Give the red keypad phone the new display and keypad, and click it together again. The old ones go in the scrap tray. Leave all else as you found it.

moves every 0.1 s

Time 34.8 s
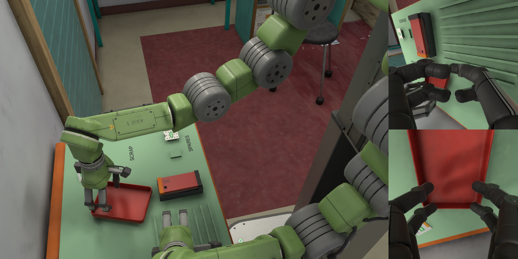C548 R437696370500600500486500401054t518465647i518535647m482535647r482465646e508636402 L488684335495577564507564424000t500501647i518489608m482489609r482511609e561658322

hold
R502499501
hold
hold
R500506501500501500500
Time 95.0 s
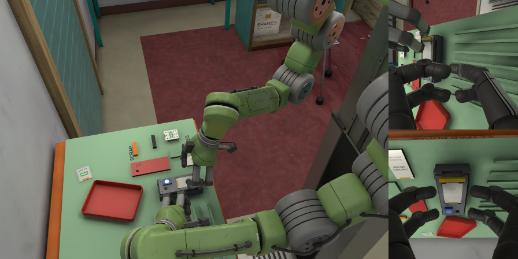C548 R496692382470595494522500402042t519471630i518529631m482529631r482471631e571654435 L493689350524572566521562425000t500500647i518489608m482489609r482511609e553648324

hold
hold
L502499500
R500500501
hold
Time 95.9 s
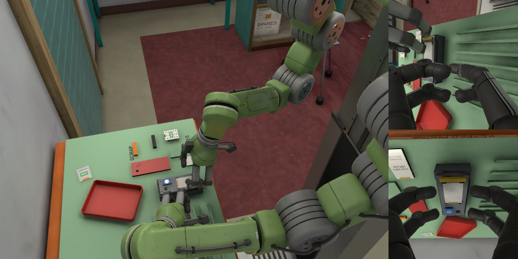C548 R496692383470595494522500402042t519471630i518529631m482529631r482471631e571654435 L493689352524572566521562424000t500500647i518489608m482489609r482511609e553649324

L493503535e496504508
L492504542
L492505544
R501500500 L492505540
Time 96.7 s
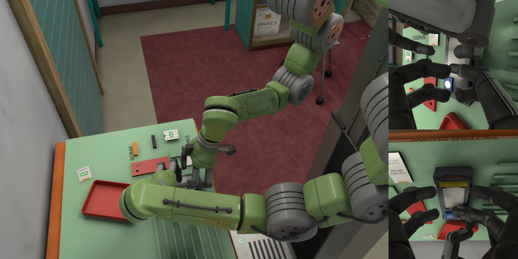C548 R496695383470595494521500402042t519471630i518529631m482529631r482471631e571655435 L487696379524572565521562424000t500500647i518489608m482489609r482511609e548653331

R502505500 L501513501
L502513499t500503501
R500500500 L502512500
hold
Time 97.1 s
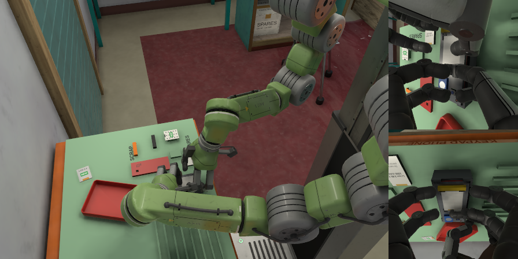C548 R497697382469595494521501402042t519471630i518529631m482529631r482471631e572656436 L486699378523572566521562425000t502489641i518489608m482489609r482511609e548653331

Lt498511506
Lt498513506
Lt497515507
Lt497516506
hold
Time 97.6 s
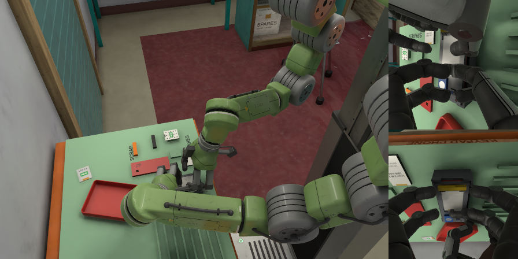C548 R497697382469595494521501402042t519471630i518529631m482529631r482471631e572656436 L486699378523572566521562425000t502489642i518489608m482489609r482511609e548653331

R497500502 Lt497518507
Lt497521507
Lt497522507
Lt497523506
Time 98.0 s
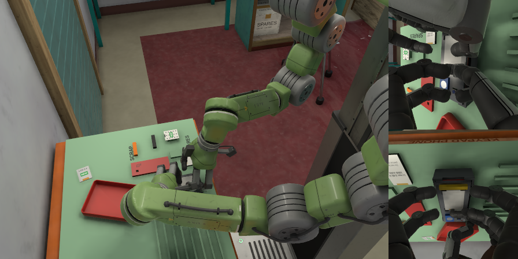C548 R496696383469595494521501402042t519471630i518529631m482529631r482471631e572656435 L486698379523572566521562425000t501491644i518489608m482489609r482511609e548653331

L502511502t497524506
R499502500 Lt497525506
R498504500 Lt497526506
R498504500499500499500
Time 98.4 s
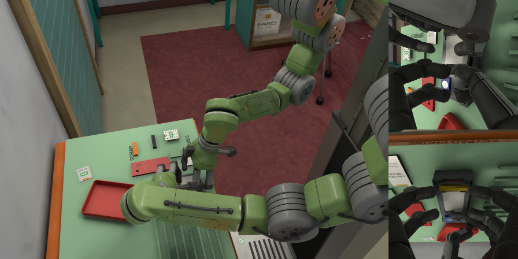C548 R496697383469595494521501402042t519471630i518529631m482529631r482471631e572656435 L486697379523572566521562425000t500493644i518489608m482489609r482511609e548653331

Lt497525506
R498501500 Lt497523506
Lt498522505
R498501500t500506500i500495500m500495500r500505500 Lt498520504
Lt498519504
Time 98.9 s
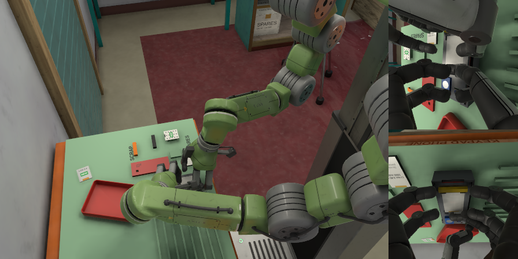C548 R496698383470595493521500402040t519472630i518528631m482528631r482472631e572656435 L486697379523572566521562425000t500492643i518489608m482489609r482511609e548653331

Ri500495500m500495500r500505500 Lt498520505
Rt500498500i500495500m500495500r500505500 Lt498519505
Ri500500499m500495500r500505500
Ri500501500m500495500r500505500
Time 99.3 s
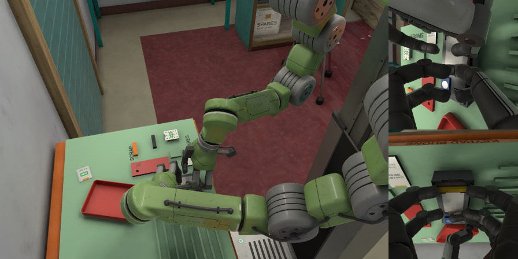C548 R496698383470595493521500402035t519474631i518525631m482522631r482478631e572656435 L486697379523572566521562424000t501490641i518489608m482489609r482511609e548653331

Ri500501500m500495500r500505500
Rm500495500r500505500 Lt497521507
Rm500495500r500505500
Rm500495500r500505500
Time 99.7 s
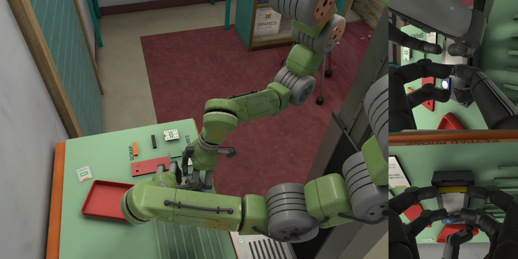C548 R496698383470595493521500402037t519473631i518526631m482516631r482483631e572656435 L486697379523572566521562425000t501490641i518489608m482489609r482511609e548653331

Rm500495500r500505500
Rm500495500r500505500
Rm500495500r500505500
Rm500495500r500505500
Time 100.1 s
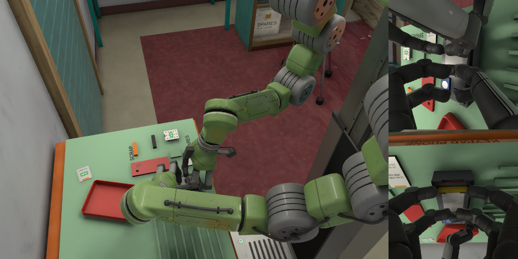C548 R496698383470595493521500402037t519473631i518526631m482510631r482490631e572656435 L486697379523572566521562425000t501490641i518489608m482489609r482511609e548653331

Rm500495500r500505500
Rt500505500i500499500m500499500r500501500
Rt500513496i500488495m500490493r500510493 Lt497520506
Rt500507500i500498500m500497500r500503500
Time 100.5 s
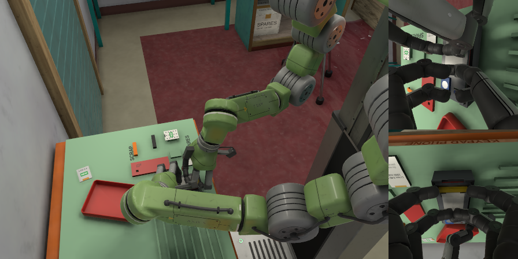C548 R496698383470595493521500402033t519475631i518525630m482506630r482494630e572656435 L486697379523572566521562425000t501490641i518489608m482489609r482511609e548653331

Rt500508498i500494498m500494497r500505497
Rt500507498r500505498
hold
R498501499m500495497
hold
R498501499500500500500
hold
R498500500
hold
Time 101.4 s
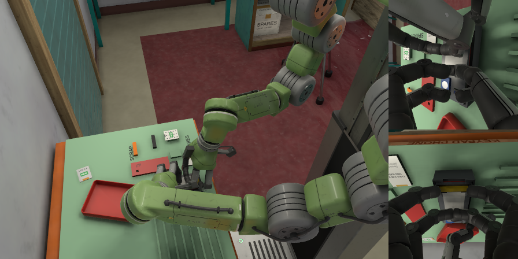C548 R496697383470595494521500402033t519477632i518525631m482506631r482494630e572656435 L486697379523572566521562424000t501490641i518489608m482489609r482511609e548653331

R498500499
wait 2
Rt500507497i500492497m500494497r500506497
Rt500508496i500491496m500493496r500507496
hold
Rt500509496i500489496m500492495r500508495
Ri500489495m500491494r500509494
Rt499510495i500488495m500490494r500510494
Ri500487494m500489493
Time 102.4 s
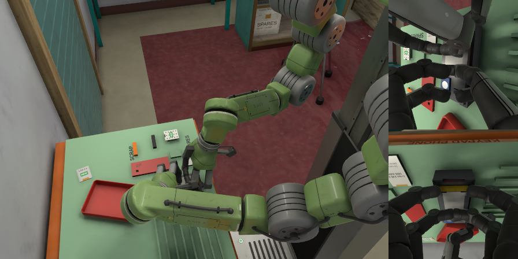C548 R496697383470595494521500402032t519477632i518525631m482505630r482494630e572656435 L486697379523572566521562424000t501490641i518489608m482489609r482511609e548653331

R498499499t500511494i500486493r500511493
R498498499t500512494i500485493m500488492r500512493
R498497499
R498496499t500513493i500484492m500487491r500513492
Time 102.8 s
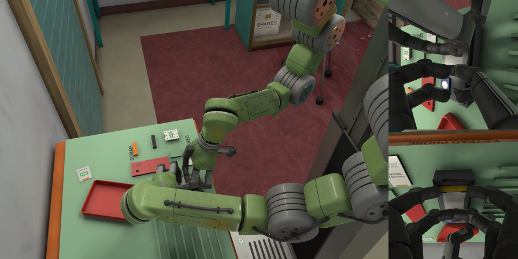C548 R496697383470595494521500402032t518477632i518525631m482505630r482495630e572656435 L486697379523572566521562424000t501490641i518489608m482489609r482511609e548653331

R498495499i500483491m500486490r500514491
R498494499t501514492i500482491m500485490
R498497500i500481490m500485489r500515490
R498498501t500512493i500484493m500488492r500512493
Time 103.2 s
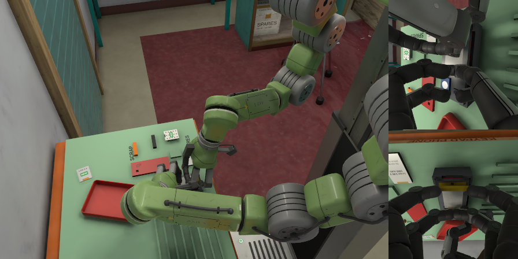C548 R496695382470595493521500402032t519477632i518525631m482505630r482495630e571655435 L486697379523572566521562425000t501490641i518489608m482489609r482511609e548653331

Ri500485493
Rr500511493
hold
hold
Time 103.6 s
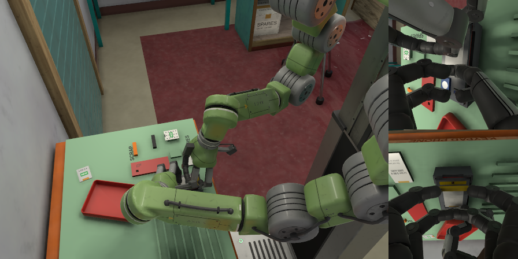C548 R496695383470595493521500402032t519477632i518526631m482505630r482495630e571655435 L486697379523572566521562425000t501490641i518489608m482489609r482511609e548653331

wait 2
R497501499
hold
R498501500
Lt498521507
hold
Rt500510495i500486494m500489493r500510494
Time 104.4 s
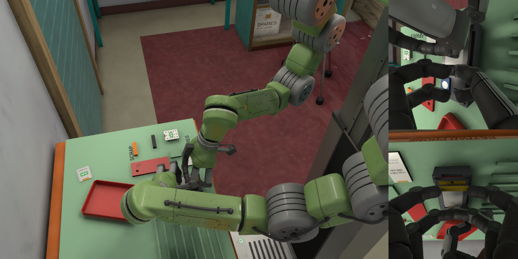C548 R496695382470595493521500402032t519477632i518526631m482505630r482495630e571655435 L486697379523572566521562425000t501490641i518489608m482489609r482511609e548653331

Rt500509495i500488495m500491494r500509495
R498499500t500508496i500490496m500492496r500507496
Rm500493496r500506496
Rt499507496i500491496r500506497
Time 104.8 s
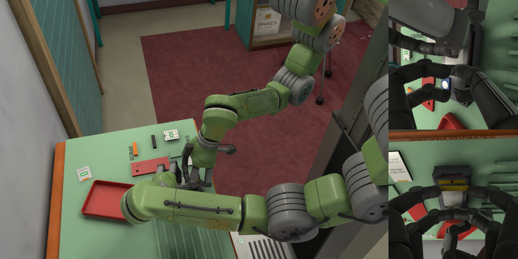C548 R496694382470595493521500402032t519477631i518526632m482505630r482494630e571655435 L486697379523572566521562425000t501490641i518489608m482489609r482511609e548653331

R498501501t499506497m500494496r500506497
Rr500505497
Ri500492497m500495497 L502511501
L502503501
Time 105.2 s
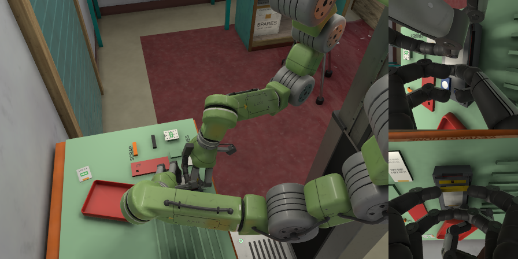C548 R496694383470595493521500402032t518478631i518526632m482506630r482494630e571655435 L486697379523572566521562425000t501491641i518489608m482489609r482511609e548653331

L502494500t498520507
Rr500505498 L502487498t499517505
L504482492t499511503
L507485477t500501501
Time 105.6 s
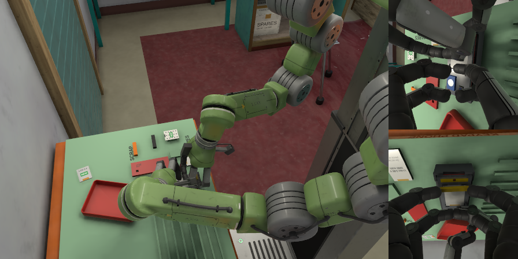C548 R495695383470595493521500402032t518478631i518526632m482506630r482494630e571656435 L486692378524572565521562424003t500508647i518489608m482489609r482511609e549652331

R500499500 L510491464500500501500t500494500
R488500504500500499500 L510494460500500502500t500492499
R473500509501500498500 L508496462499500505500
R460500514501500497500 L505498475497499514500t501497500
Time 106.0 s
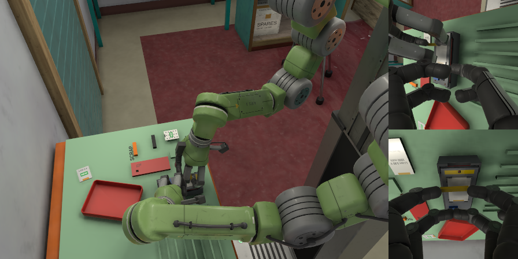C548 R489694385472596494521500402032t518478631i518526632m482506630r482494630e568656431 L490689362520573565519562424000t500502647i518489608m482489609r482511609e554650327

R452500517501500496500r500505497e467495477 L503499489495497523500
R448500518501500496500i500490496m500493496r500506496 L503500496494497526500
R448499518501500497500t500507496i500489495m500492495r500508495 L504500498494497527500
R449499518501500497500t500508496i500488495m500491495r500509495 L503500498495497528500
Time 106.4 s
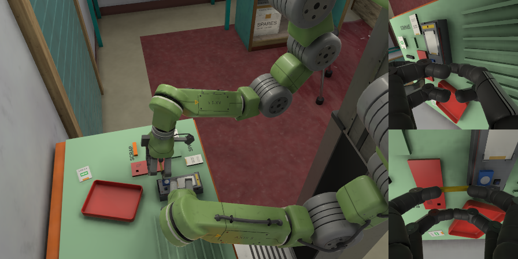C548 R467695392478597494521499402032t518478631i518526632m482506630r482494630e550654422 L490689358488580559500560420000t501500647i518489608m482489609r482511609e572658328

R449500518501501497500t500509496i500487494m500490494r500510494 L502500497495497527500
R448501517501501497500t501510495i500485493m500489493 L502500497495497523500
R451504516502500497500 L501500498496497518500
R465513512501500498500r500510494 L501500499498498511500
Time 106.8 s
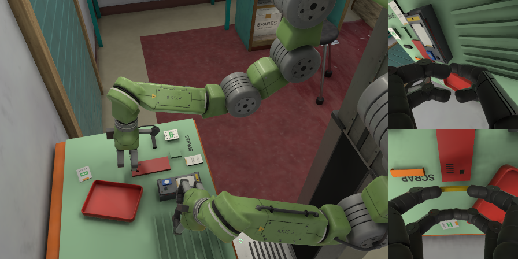C548 R445696400484599496521499402032t519478631i518526631m482505630r482494630e528649419 L490689357459574552484551415000t501500647i518489608m482489609r482511609e590660329

R482520506i500486494
R494514502
R500505500 L501499500
Rt499508496i500488494m500491494r500509495
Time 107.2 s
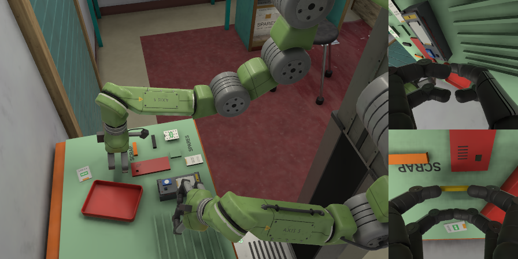C548 R439701402485599496521499402032t519478631i518526632m482505630r482494630e524649419 L490689357456573552483550415000t501500647i518489608m482489609r482511609e593660329

R502500499501500500500t499506497i500491496m500494496r500505497
Rt499505498i500492497m500495498r500504498
Rt500505498
Rm500495497
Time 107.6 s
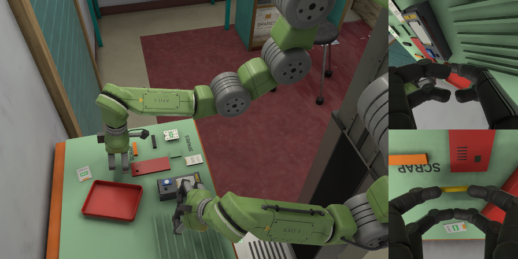C548 R440701402485599497521500402033t518477631i518526631m482506631r482494630e524649418 L490689357456573552483550415000t501500647i518489608m482489609r482511609e592660329

hold
R502499500
R504498500
hold
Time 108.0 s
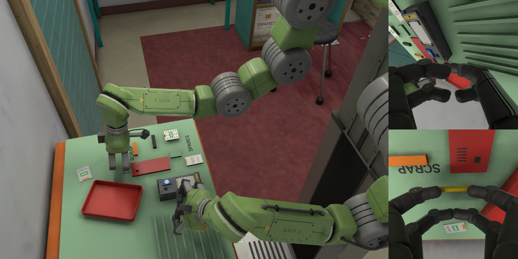C548 R440701402485599497521500402033t518477631i518526631m482506630r482494630e525649419 L490689357456573552483550415000t501500647i518489608m482489609r482511609e592660329

hold
hold
R501505501499501500500
R502511502
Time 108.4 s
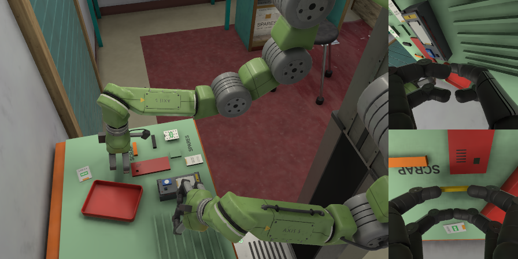C548 R440702402485599496520500402033t518477631i518526631m482506630r482494630e525649419 L490689357456573552483550415000t501500647i518489608m482489609r482511609e592660329

R502511501
R501507500t500504498i500494498m500496498r500504498
R501503500t500501499i500498499m500499499r500501499
Rt500499500i500501500m500501500r500499500
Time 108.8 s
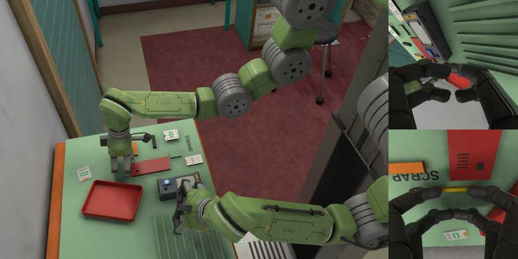C548 R441706402485599496520499402033t518477631i518526631m482506631r482494630e526650419 L490689357456573552483550415000t501500647i518489608m482489609r482511609e592660329

Rt500498500i500502500m500501500r500499500
Rt500498500i500503500m500502500r500498500
Rt500496500i500506500m500510500r500490500
Rt500492500i500510507m500520500r500480500
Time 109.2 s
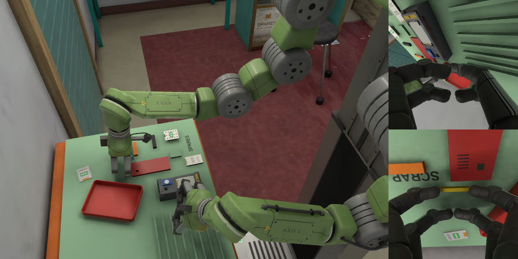C548 R441706402485599496520499402038t518475631i518529631m482509631r482490630e526650419 L490689357456573552483550415000t501500647i518489608m482489609r482511609e592660329

Rt500491501i500511510m500522500r500479500
Rt500495501i500507507
Rt500499500
Rt500502499i500507503
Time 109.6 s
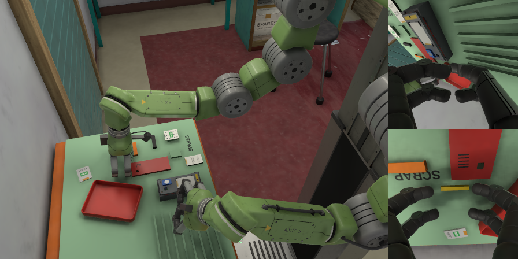C548 R441705402485599496520499402050t518467632i518533638m482530631r482470631e525650419 L490689357456573552483550415000t501500647i518489608m482489609r482511609e592660329

Ri500509503
Rt500501499i500510503
Ri500511503
Ri500512503
R501502499t500501500i500505498m500497500r500503500
R501498499t500507500i500496493m500491500r500508500
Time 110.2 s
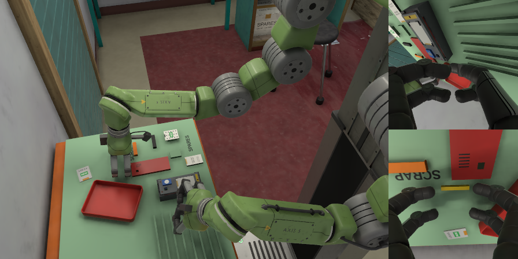C548 R441705402485599496520499402050t518470631i518536637m482530631r482471631e525650419 L490689357456573552483550415000t501500647i518489608m482489609r482511609e592660329

R501491499t500510500i500491493m500488500r500511500
R502477499t500506500i500489495m500495500r500505500
R507468496t500503500i500491498m500495500r500505500
R520474487501500496500t500501500i500494499r500503500
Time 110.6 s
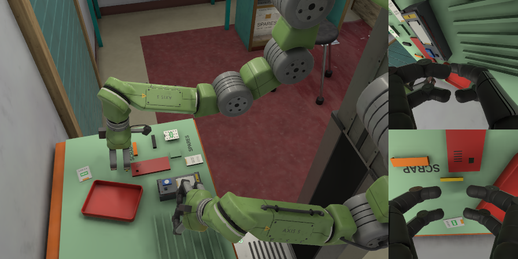C548 R443695400485599496520499402030t518478631i518524631m482521631r482479631e526648419 L490689357456573552483550415000t501500647i518489608m482489609r482511609e592660329

R532485478502500492500i500494500
R539494473503500490500t500502500i500496500
R541498471502499489500t500500499i500497499m500497499r500503499
R542500471502499489500t500507496i500489494m500488494r500512494
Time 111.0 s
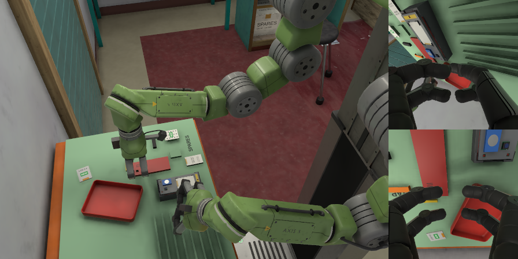C548 R460692389499600500521500402024t518479630i518519630m482518630r482482630e530646415 L490689356456573552483550415000t501500647i518489608m482489609r482511609e592660329

R541501473502499490500t500501499i500498499m500498499r500502499
R533502478502500492500t500501501i500502501m500503501r500497501
R524503484501500494500i500505503r500493503
R513503492r500496502
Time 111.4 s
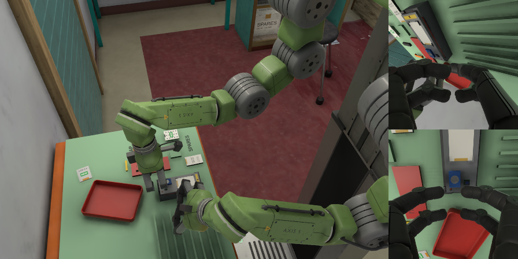C548 R473694380509600502521500402021t518481630i518518630m482518630r482482630e534645413 L490689356456573552483550415000t501500647i518489608m482489609r482511609e592660329

hold
R501500500500500499500
hold
hold
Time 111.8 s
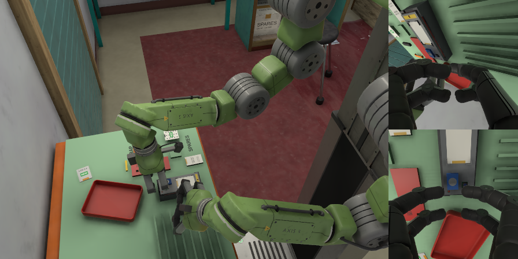C548 R473694380510599502521500402021t518481630i518519630m482519630r482481630e534645413 L490689357456573552483550415000t501500647i518489608m482489609r482511609e592660329

L501501511496500503500
L500503524491500507500
L499505535487500510500
R501500501 L499507541485499512500
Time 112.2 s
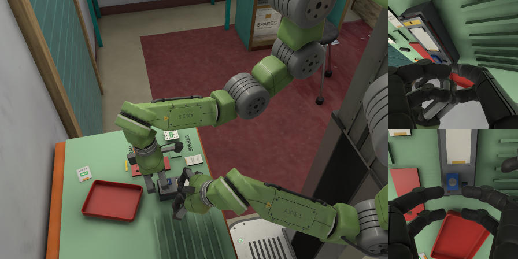C548 R473694380510599502521500402021t518481630i518519630m482519630r482481630e534645413 L489691367448575541479534409000t501500647i518489608m482489609r482511609e595661325

R500504501 L498506538487499511500
R500508500 L498507531491500509500
R500510500 L498509521495500505500
R501510500 L500512512
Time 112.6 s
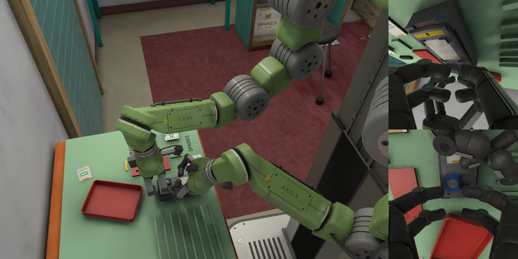C548 R473698380511599502521500402021t518481630i518519630m482519630r482481630e534647413 L487695379440573531476521405000t501500647i518489608m482489609r482511609e591662320

R501505501 L501513505
L502512501
R501500500 L502511500
hold
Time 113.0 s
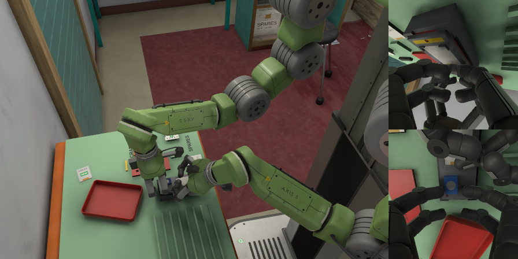C548 R473698380510599502521500402021t518481630i518519630m482519630r482481630e534647413 L487697379438572532476521405000t500498646i518489608m482489609r482511609e590662320

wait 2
Lt501503502
hold
R499500502 Lt501504502
hold
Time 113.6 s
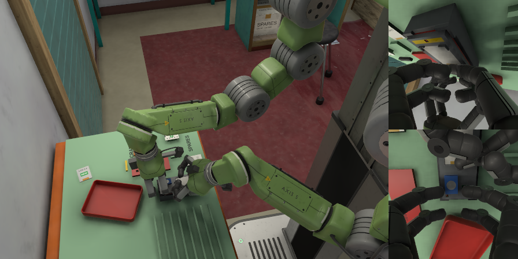C548 R473698380510599502521500402021t518481630i518519630m482519630r482481630e534648413 L487697379438572531476521405000t499498646i518489608m482489609r482511609e591662320

R499500502 Lt502505502
Lt502505503
hold
L502510501t502505503
R500501501
